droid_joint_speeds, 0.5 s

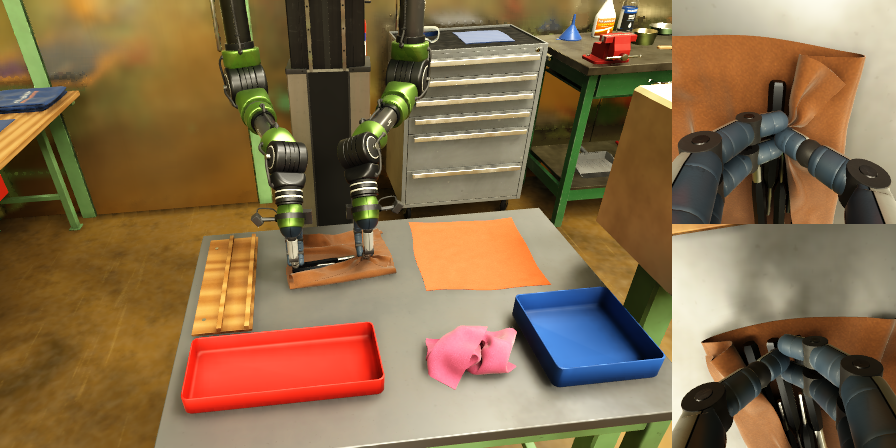R joints -23 0 85 -16 -48 -155, 495 -65 882, 0 0 -100, -100 -8 0, 0, tips 0 -4 145, 12 4 146, -12 4 147. L joints -23 -5 90 -25 -53 -138, 470 95 882, 0 0 -100, 99 15 0, 0, tips 0 2 141, 12 -6 144, -12 -7 145. Torso joints 806. Base. Camera 1395 76 1560, -84 -4 -54, -3 100 -4

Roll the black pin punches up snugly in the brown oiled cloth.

[0.00, 0.00, 0.00, 0.00, 0.00, 0.00, 1.00, 0.000, 0.000, 0.000, 0.000, 0.000, 0.000, 0.000, 0.000, 0.000, 0.00, 0.00, 0.00, 0.00, 0.00, 0.00, 1.00, 0.000, 0.000, 0.000, 0.000, 0.000, 0.000, 0.000, 0.000, 0.000, 0.000, 0.000, 0.000, 0.000]
